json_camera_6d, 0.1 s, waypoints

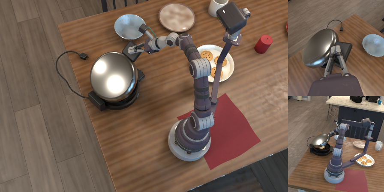R -46 -179 1159, -77 10 63, 12 -95 30, 0. Camera 1186, 6 -44 -90
{"arm": {"position": [-0.046, -0.179, 1.159], "rotation": [-0.625, -0.309, -0.717, 0.125, -0.946, 0.299], "gripper": 0.000}}

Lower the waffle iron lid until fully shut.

{"arm": {"position": [-0.026, -0.166, 1.242], "rotation": [-0.629, -0.309, -0.713, 0.127, -0.946, 0.298], "gripper": 0.000}}
